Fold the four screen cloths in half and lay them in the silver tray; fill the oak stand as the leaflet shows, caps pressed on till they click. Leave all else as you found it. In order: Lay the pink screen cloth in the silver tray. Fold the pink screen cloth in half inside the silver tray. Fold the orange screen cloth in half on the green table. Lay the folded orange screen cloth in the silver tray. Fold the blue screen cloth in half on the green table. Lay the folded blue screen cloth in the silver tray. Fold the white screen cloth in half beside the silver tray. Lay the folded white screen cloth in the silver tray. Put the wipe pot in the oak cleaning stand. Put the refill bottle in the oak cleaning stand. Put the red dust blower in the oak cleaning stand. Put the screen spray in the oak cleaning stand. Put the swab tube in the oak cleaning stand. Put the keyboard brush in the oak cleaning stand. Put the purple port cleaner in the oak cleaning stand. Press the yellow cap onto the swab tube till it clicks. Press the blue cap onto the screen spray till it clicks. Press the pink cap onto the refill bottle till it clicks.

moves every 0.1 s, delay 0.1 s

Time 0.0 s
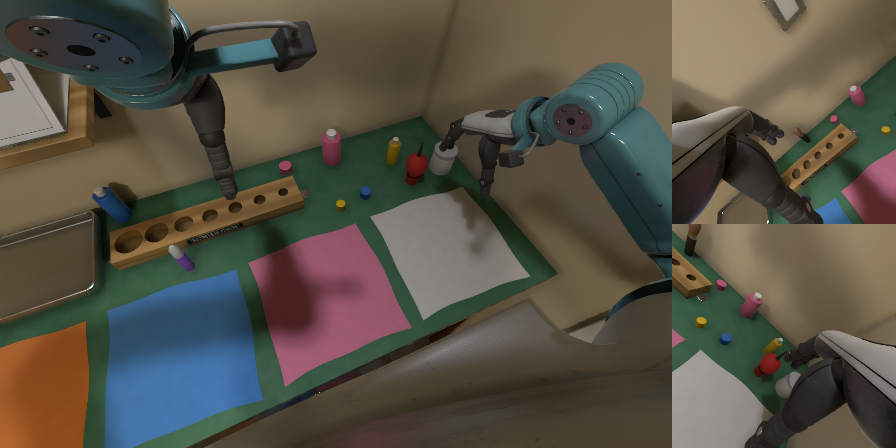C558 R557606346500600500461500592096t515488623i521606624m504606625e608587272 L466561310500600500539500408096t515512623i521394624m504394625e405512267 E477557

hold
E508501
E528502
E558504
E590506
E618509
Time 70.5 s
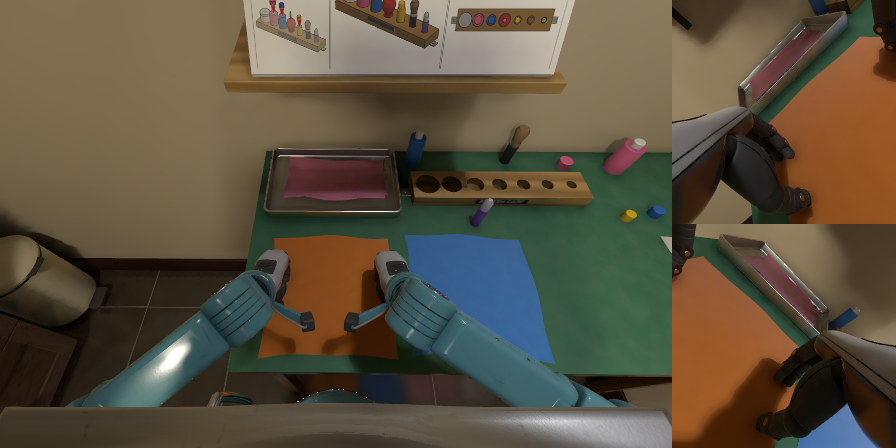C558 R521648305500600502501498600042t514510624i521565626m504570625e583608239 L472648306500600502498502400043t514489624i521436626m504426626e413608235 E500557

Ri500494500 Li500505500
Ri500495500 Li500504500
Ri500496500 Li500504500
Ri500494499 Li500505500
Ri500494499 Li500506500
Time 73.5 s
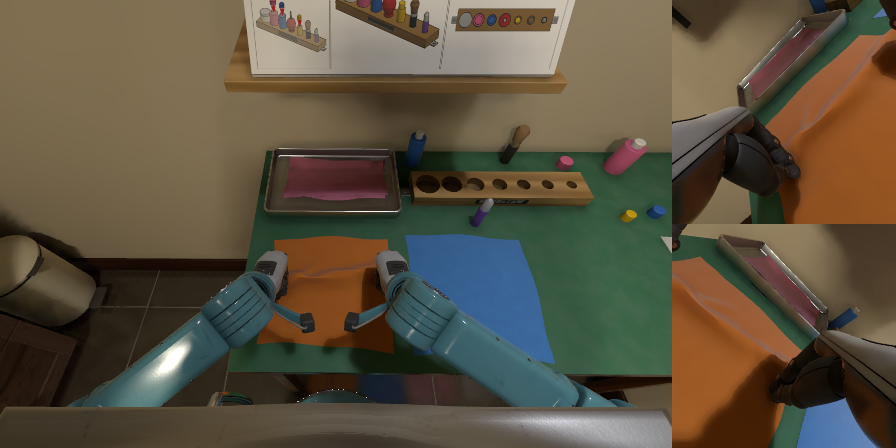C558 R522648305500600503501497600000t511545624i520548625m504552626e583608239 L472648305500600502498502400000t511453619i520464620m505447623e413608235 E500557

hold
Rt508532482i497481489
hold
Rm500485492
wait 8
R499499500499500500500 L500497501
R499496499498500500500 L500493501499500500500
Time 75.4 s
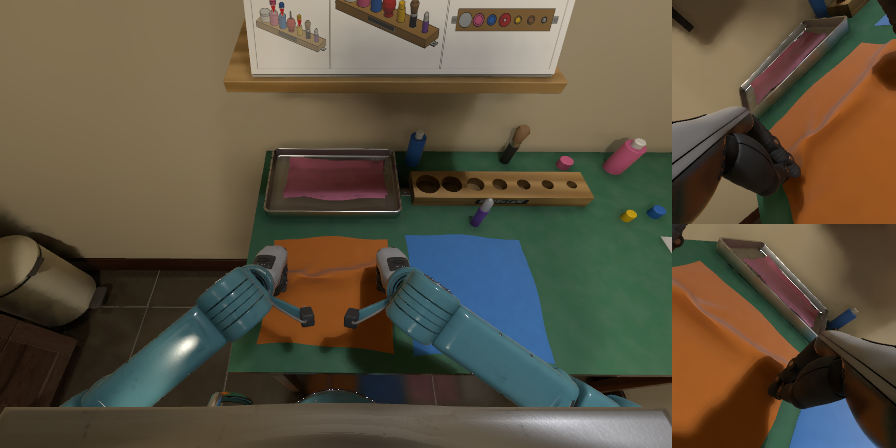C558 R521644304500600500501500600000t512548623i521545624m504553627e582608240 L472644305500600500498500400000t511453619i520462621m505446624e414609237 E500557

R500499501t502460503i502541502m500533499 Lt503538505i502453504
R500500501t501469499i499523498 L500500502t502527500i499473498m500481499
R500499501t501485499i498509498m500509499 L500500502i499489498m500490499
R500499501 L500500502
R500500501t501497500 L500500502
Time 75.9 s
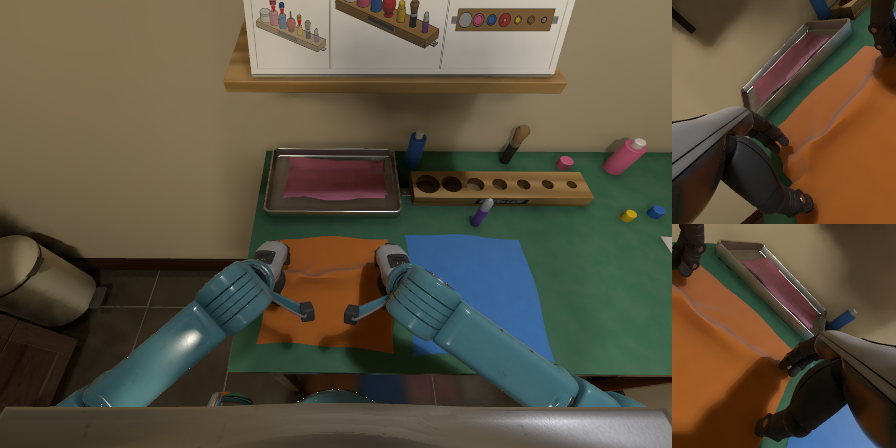C558 R521643305500600499501501600071t514504625i522589626m504590625e582608241 L472643307500600500498500400070t514495624i522410626m504410625e414609238 E500557

R500500501
R500500501 L500499501
R500500501 L500499501
R500500501 L500500502
L500500502
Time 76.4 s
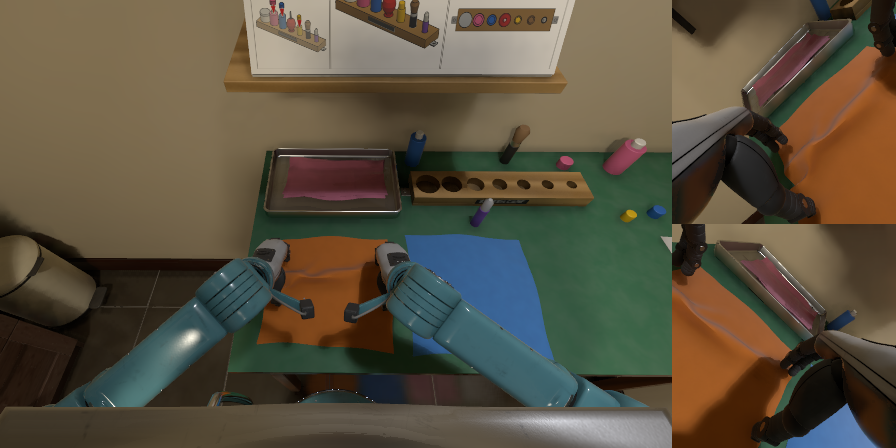C558 R521643305500600500501500600075t515502625i522591626m504591626e582608241 L472642307500600500498500400074t515498624i521408626m504409625e415609238 E500557

R500500501
L500500501
L500500501
L500500502
R500500501
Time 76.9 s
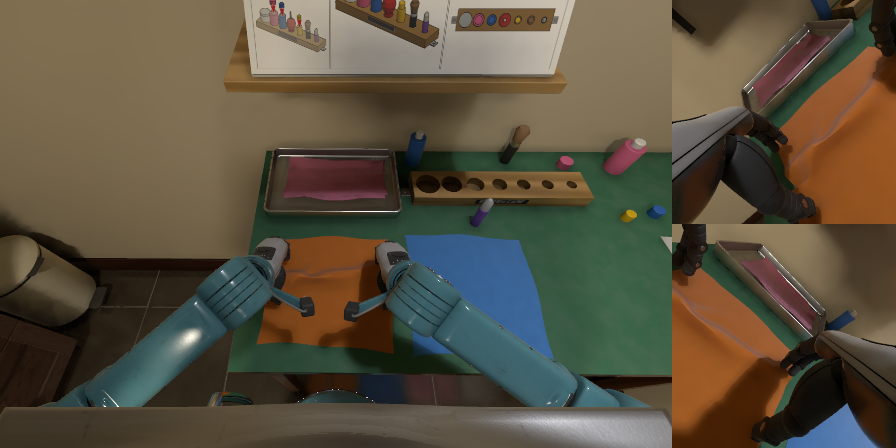C558 R521643306500600500501500600075t515502625i522591626m504591626e582608242 L472642308500600500498500400074t515498624i521408626m504409625e415609239 E500557

L500500501
hold
L500500501
hold
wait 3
R500502500 L500503499
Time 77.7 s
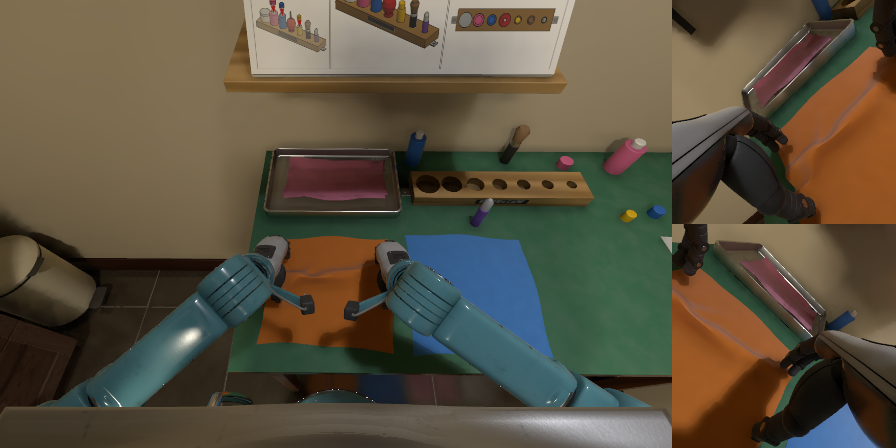C558 R521643306500600500501500600075t515502625i522591626m504591626e582608242 L472642309500600500498500400074t515498624i521408626m504409625e415609239 E500557

R500505500 L499505498
R499507499 L499508497
R498508499501501500500 L499509497
R498509499 L499510497500500501500
R499509499 L499510497
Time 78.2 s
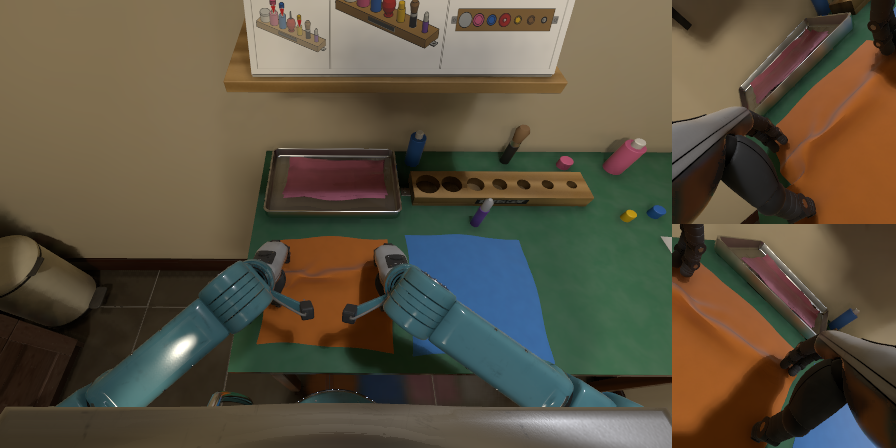C558 R521646306500600500502500600075t515502625i522591626m504591626e581608241 L472646308500600500498500400074t515498624i521408626m504409625e415609238 E500557

R499507500 L500508497
R499505500 L499505498
Rm500501500
hold
hold
Rt500501500i500498500m501497501 Lt500495501i500502500m500503501
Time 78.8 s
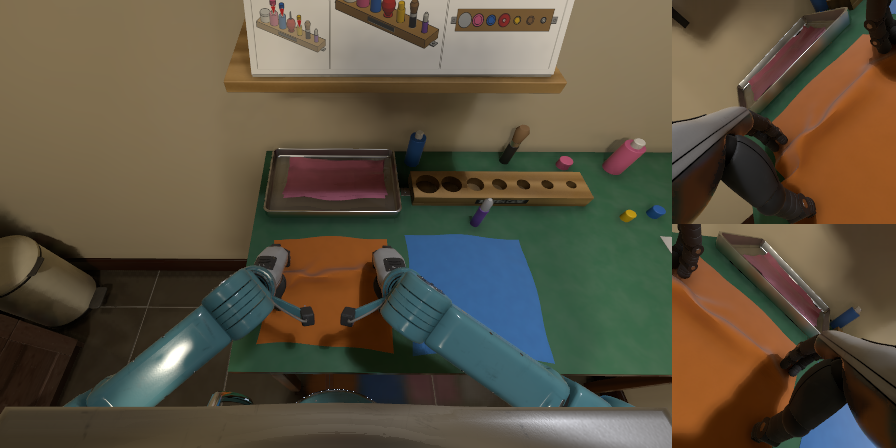C558 R521648306500600501502499600075t515502625i522591626m504591625e581609240 L472648307499600501498501400075t515498624i521408626m504408625e414609236 E500557

Rt500504500i500496500m501495501 Lt500493501i500504500m500505501
Ri500496500 L500503500499499500500t500494500i500504500m500505500
Ri500496500m500495500 Lt500496500i500504500
Rt500504500i500496500 Lt501501500i500504500m500505500
Ri500496500 L499503499i500504500m500505500
Rt501505500i500495500m501500500 Li500505500
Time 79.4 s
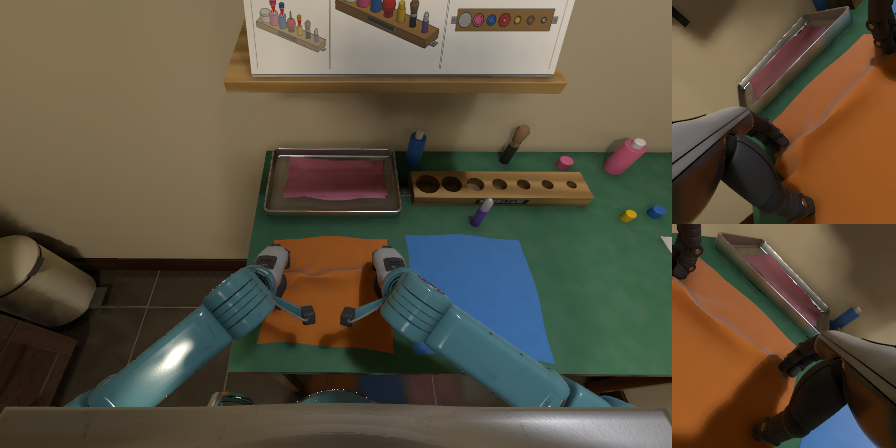C558 R521648306500600501502499600069t514503624i521585626m503589625e581609240 L472648307499600501499501400070t514497624i521413625m504410625e415609236 E500557

Ri500495500 Li500505500m500505500
Rt501505500i500495500 Li500505500m500505500
Rt500505500i500495500 Li500505500m500505500
Rt500506500i500495500 Li500505500m500505500
Ri500495500 Lm500505500
Rt500506500i500495500 Li500505500m500505500
Ri500495500 Lm500505500
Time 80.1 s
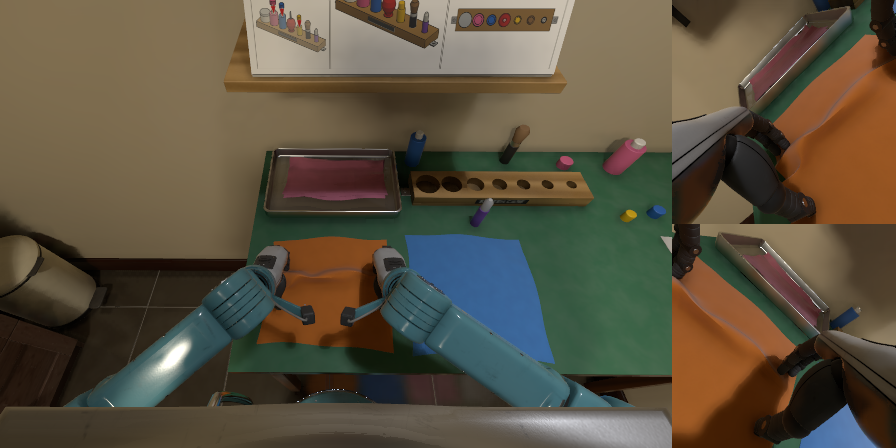C558 R521648306500600501502499600063t515507624i521579626m504590625e581609240 L471648307500600501499501400064t515497624i521419626m504417625e414609236 E500557

Rt500506500i500499499 Li500505500m500505500
Li500505500m500505500
Rt501506500 Li500505500m500505500
Li500505500m500505500
Ri500500501 Li500505500m500505500
Rt500506500 Li500506500m500505500
Lm500505500
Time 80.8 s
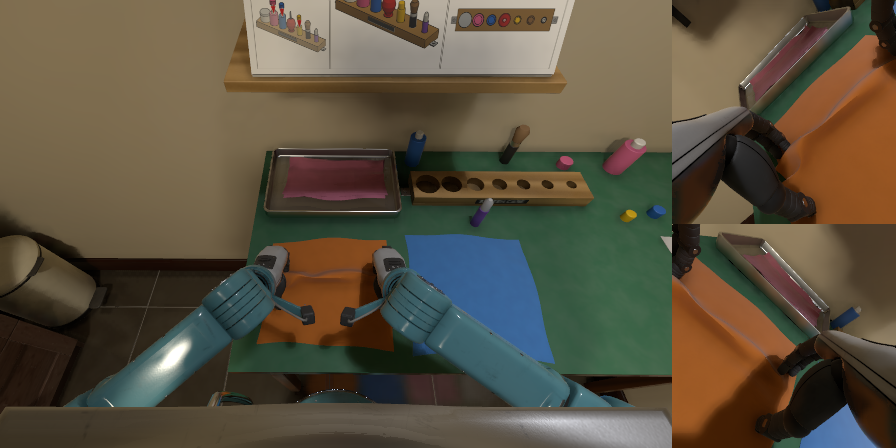C558 R521648306500600501502499600061t515509624i521579625m504590625e581609240 L471648307500600501499501400060t515497624i521422626m504422625e414609236 E500557

Li500507500m500506500
Rt501505500 Li500504500m500506500
Li500503499m500506500
Lm500506500
Rt501505500 Lm500506500
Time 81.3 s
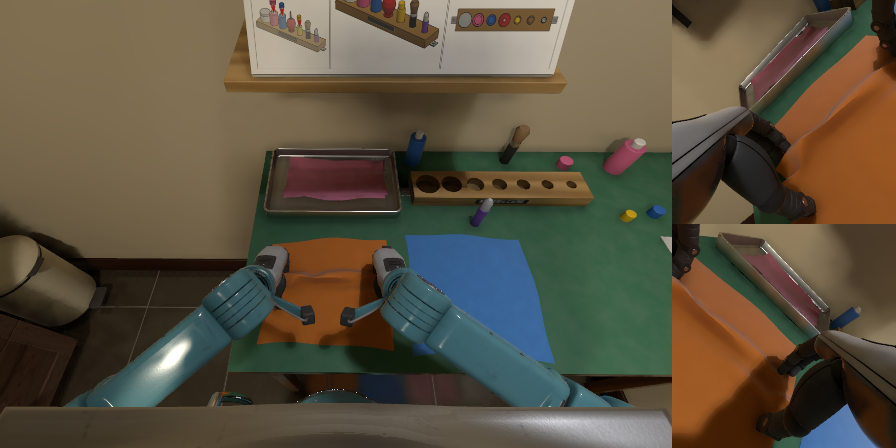C558 R521648306500600501502499600060t514510624i521580626m504590625e581609240 L471648307500600502499502400056t515497625i521423626m504429626e414609236 E500557

Lt500493500i500504499m500503499
Lt501478499i499513498m500508497
Rt501513499i500491499m500495500 Lt502465495i499521495m500512495
Rt502527495i499482496m500490499 Lt503461492i499522493m500514495
Rt503538490i499475493m500486498 Lt503465490i499518494m501514497
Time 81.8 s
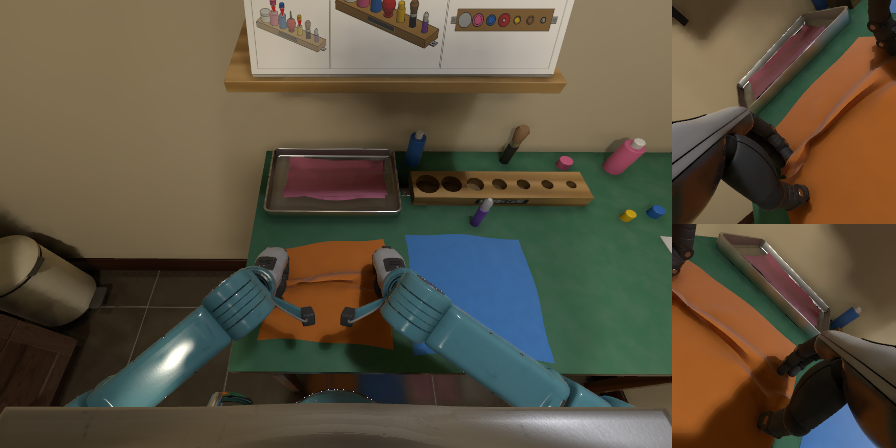C558 R521648306500600501502499600053t515515624i521576625m504588625e581609240 L472648307499600500499500400020t515476623i520442622m504440622e415609236 E500557

Rt503533490i500478494m500486498 Lt502480492i500514496m501513498
Rt502520493i500483495m500487498 Lt502484494i500513497m500511499
Rt501511496i500487497m500489499 Lt502481492i499514495m500511497
Rt501513495i499485495m500491499 Lt501478491i498516494m500511497
Rt501515494i499483494m500493499 Lt501475489i497518493m501512496
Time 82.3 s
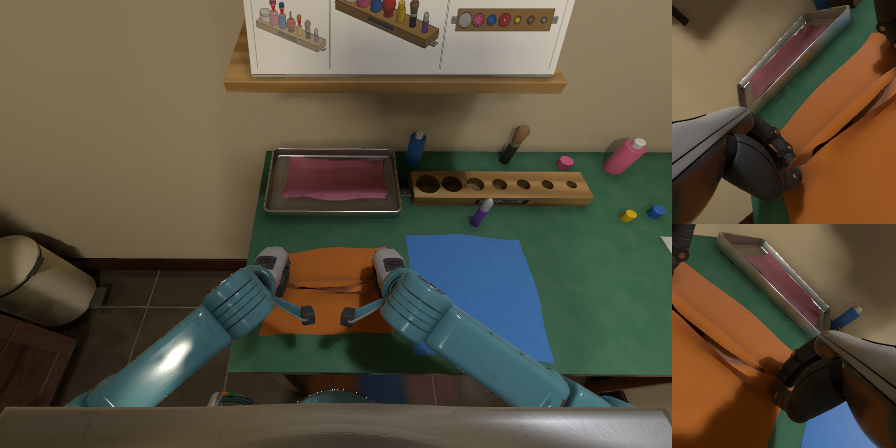C558 R521648306500600501502499600003t517545618i521558622m504568622e581609240 L471648307500600501499501400000t518465622i523450622m504451623e415609236 E500557

Rt502516493i499482493m500494499 Lt502474489i497519492m502512496
Rt502517492i499480493m500495500 Lt502471487i498521490m503512495
Rt502518492i499479492m500496500 Lt502470487i498521490
Rt503520491i501478492m500496500 Lt502468486i498522490
Rt503521490i501478491m500496499 Li497522489
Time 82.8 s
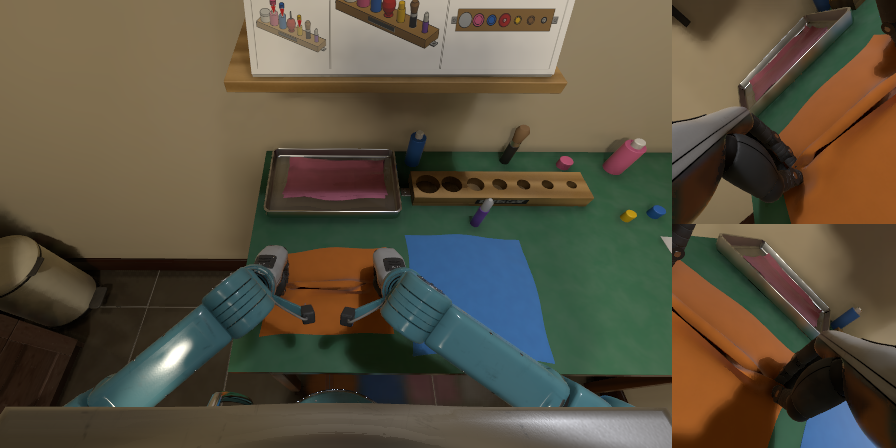C558 R521648306500600501502499600000t517545620i521557624m504560622e581609240 L472648307500600501499501400000t517468623i521452624m504455624e415609236 E500557

Rt503522489i497477490m500496499 Lt502467485i497523488m502510494
Rt504523489i499476489m500496499 Lt502466485i497523487
Rm500496499
Rt504524488i498475489m500495499
Ri499474488 Lt502465484
R501502499t504525487m501494498 L499502498
R500499499i498474488 L499499499
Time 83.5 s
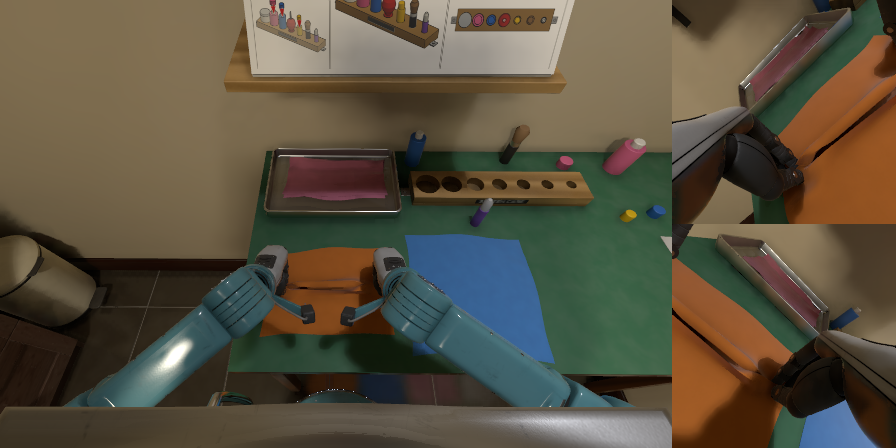C558 R521647306500600501502499600000t516545621i521556626m504557623e581609240 L472647307500600501499501400000t518467624i521453625m504455624e415609236 E500557

R501494499500500500500t504526486 L500493500501500500500i496524487
R501489500501500500500i498473487m500494497 L501487501
R501485500502500499500t504527486 L501484502502500500500
R501482501502500499500e502498505 L501483504e499498508
R501482500502500500500i498473487e503498505 L500483504502501500500
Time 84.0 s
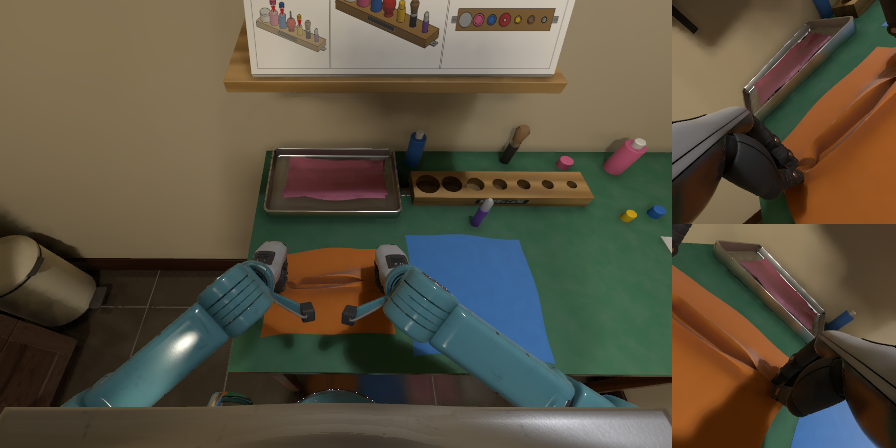C558 R521643306500600502502498600000t516545621i521555626m504556623e581609240 L472643307500600502499502400000t518467624i521453624m504455624e415609237 E500557

R500483500502500500500i497472486 L500483504502501500500
R500484500502500500500t504527485m500494498 L500483504502500500500
R500484502503500500500i497472486 L500483504503499500500
R500483504504500500500 L501483505504500500500
R500483506504500500500 L501483506504500500500
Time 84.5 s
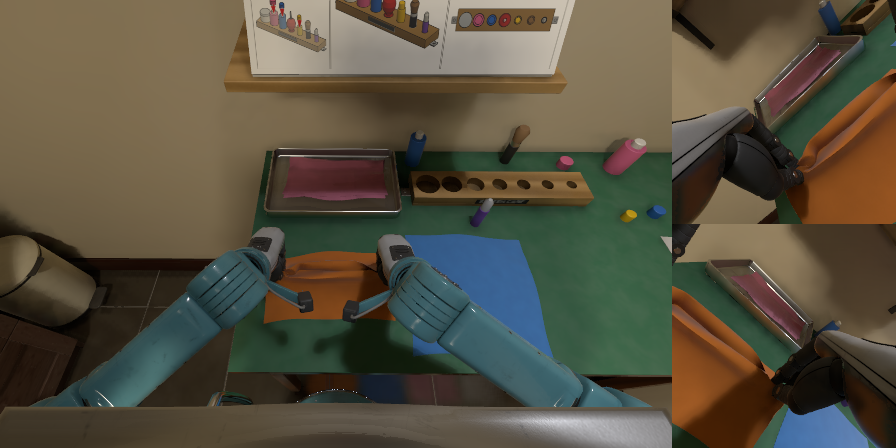C558 R521634306500600507502493600000t515547622i522554626m504555623e581608242 L472634310500600507499507400000t518467624i521453624m504455625e415608240 E500557

R500483507505500500500t505527485m501495498 L500483507505500500500
R500483508505500500500 L500483508505500500500
R500484509505500500500 L500484509506500501500
R500485510506500499500 L500485509506500500500
R500487510506500499500 L500488509505500500500
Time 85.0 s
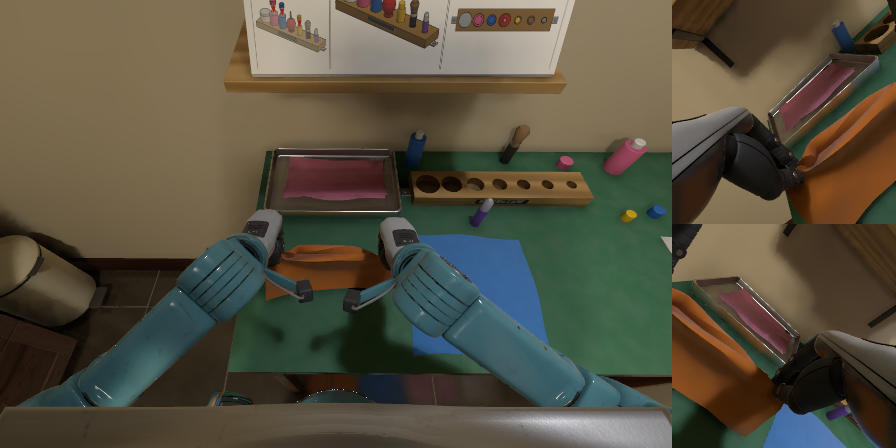C558 R521624310500599516502485599000t515547622i522554626m504555623e580608245 L472624314500599516499516401000t518467624i521453624m504455625e416608243 E500557

R500489510505500500500 L500489509504500500500
R501491511504500500500 L500491510504500500500
R501493512504500500500e502497509 L500493511504500500500
R500494513504500500500 L500494513504500500500
R500494514504500500500 L500494514504500500500
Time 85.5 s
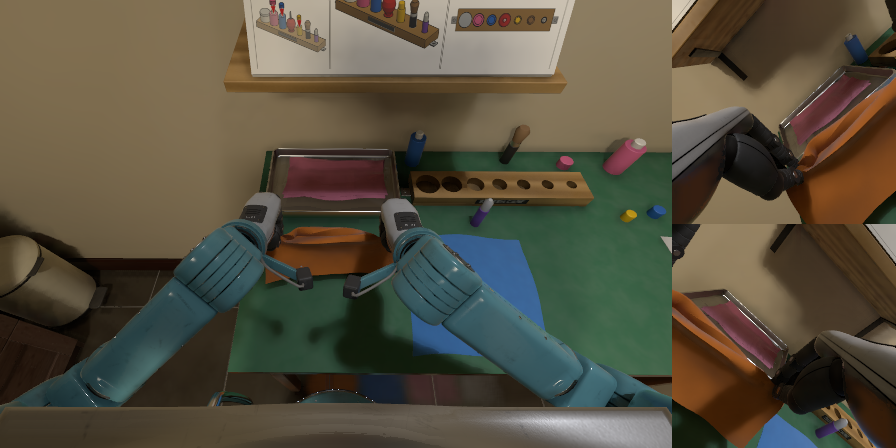C558 R521619317501597524502476597000t515547622i522554626m504555623e580607249 L472619320500597524499524403000t518467624i521453624m504455625e417608246 E500557

R500495514504500500500 L500495514504500500500
R500496513503500500500 L500496513504500500500e498497508
R500497510503500500500 L500497511503500500500
R501498507 L500498508
R501499504 L500499504
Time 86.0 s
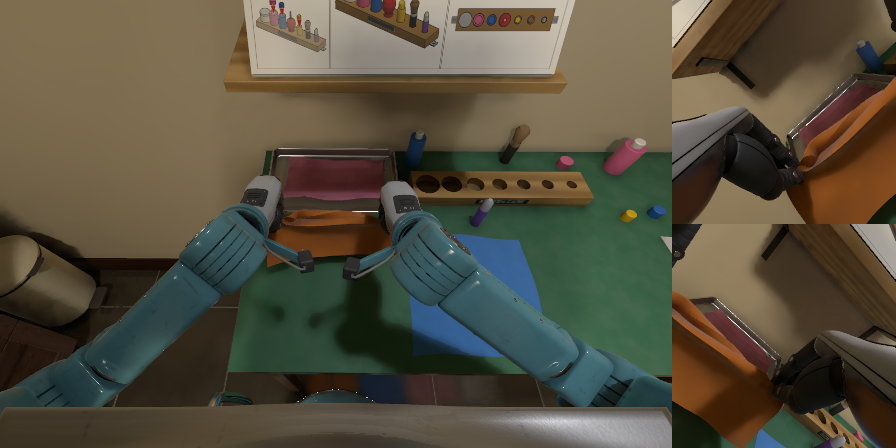C558 R521616324501595530502470595000t515547622i522554626m504555623e580606253 L472616327500595530499530405000t518467624i521453625m504455625e417607250 E500557

hold
L500500500
hold
hold
hold
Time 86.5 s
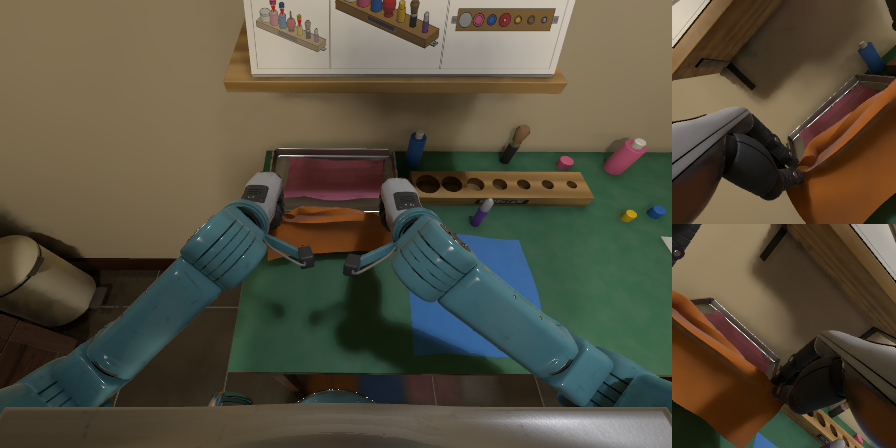C558 R521616325501595531502469595000t515547622i522554626m504555623e580606253 L472616328500595530499530405000t518467624i521453625m504455625e417606251 E500557

hold
hold
hold
hold
hold
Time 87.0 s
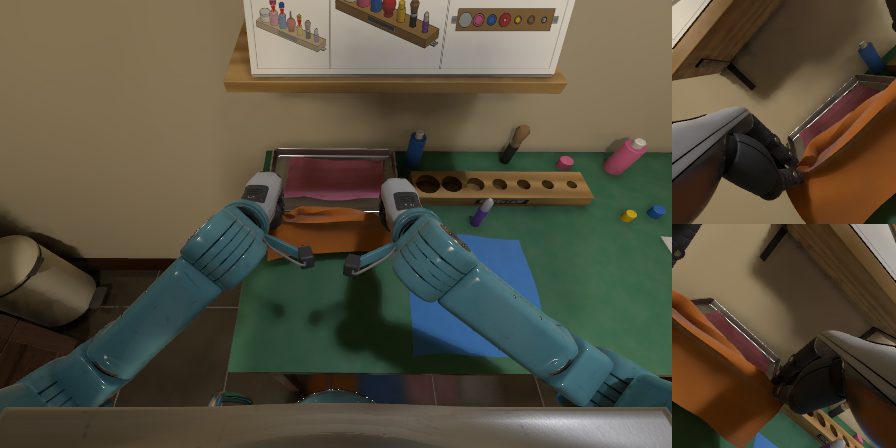C558 R521616325501595531502469595000t515547622i522554626m504555623e580606253 L472616328500595531499531405000t518467624i521453625m504455625e417606251 E500557

hold
R500502505 L500503505
R500505510 L499505510
R500508514 L499508514
R501509516 L500509516
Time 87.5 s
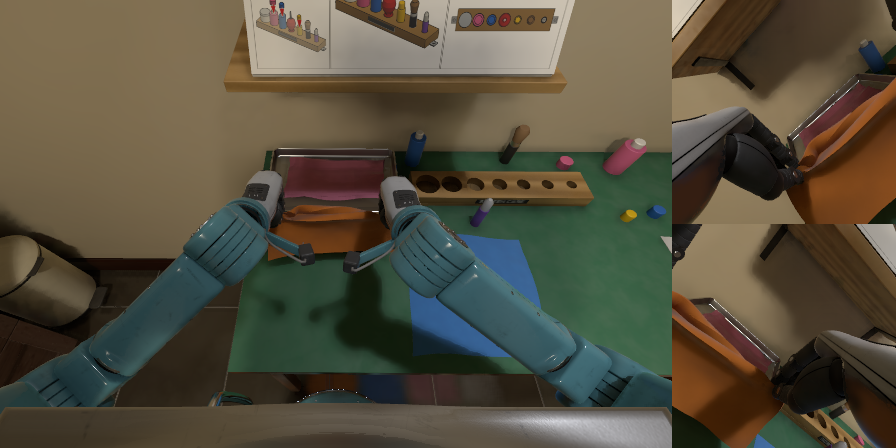C558 R521617327501595531502469595000t515547622i522554626m504555623e580606254 L472617330500595530499530405000t518467624i521453625m504455625e417606252 E500557

R501511518 L500510518
R501511519 L500510519
R500510519 L500511519
R500509519e500496509 L500510518
R500509517 L499509517
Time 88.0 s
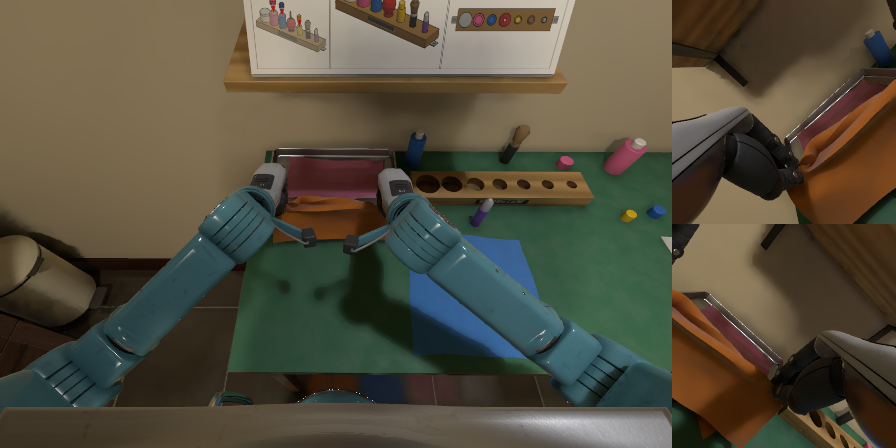C558 R522622336501595531502469595000t515547622i522554626m504555623e579605257 L472622339500595530499530405000t518467624i521453625m504455625e419606256 E500557

R501509516 L500508516
R500508515 L500508515
R501508515 L500507515
R501507514499500501500 L500508515499500500500
R500507514 L500507515
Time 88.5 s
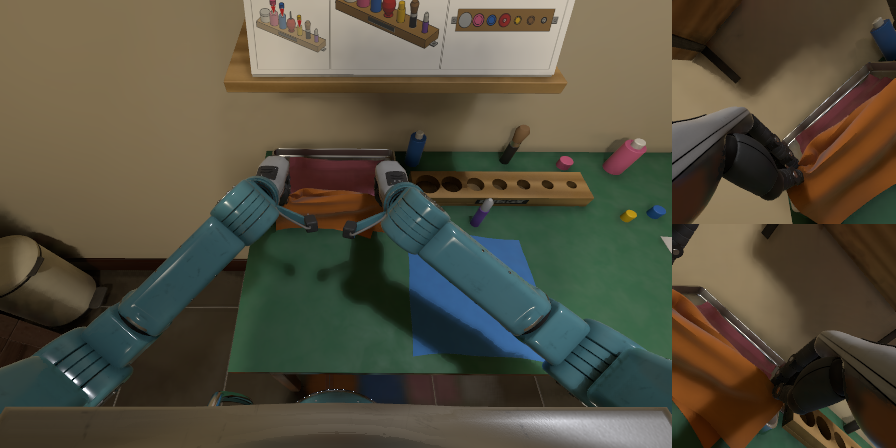C558 R522627345501595531502469595000t515547622i522554626m504555623e577603261 L472627348500595530499530405000t518467624i521453625m504455625e421604260 E500557

R500507515499500500500 L500507514499500500500
R500507514 L500507514e502495511
R500507514499500500500 L500506514499500500500
R500507514 L500507514
R500506515499500500500 L500506515499500500500
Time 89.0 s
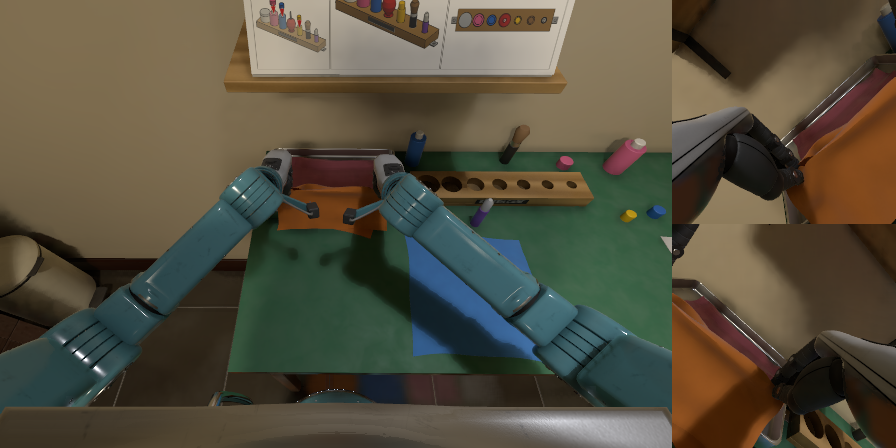C558 R522631353500596528502472596000t515547622i522554626m504555623e575602265 L472631356500596528499528404000t518467624i521453625m504455625e423602265 E500557

R501506515498500500500 L500506515499500499500
R501506515 L500506515498500499500
R500506514499500500500 L500506515
R500506515499500500500 L500506515499500500500
R501506515499500500500 L501506514499500500500
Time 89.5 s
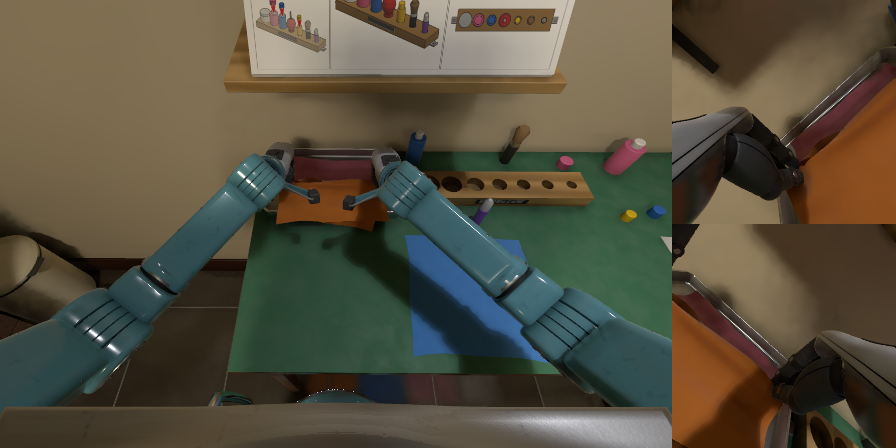C558 R522634360501597526502474597000t515547622i522554626m504555623e571600270 L472634364500597526499526403000t518467624i521453625m504455625e427600270 E500557

R500505515499500500500 L500506514498500500500
R500505514498500500500 L500505514
R500506514 L500505514499500500500
R500506514 L500505514
R500505514499500500500 L500506515499500500500
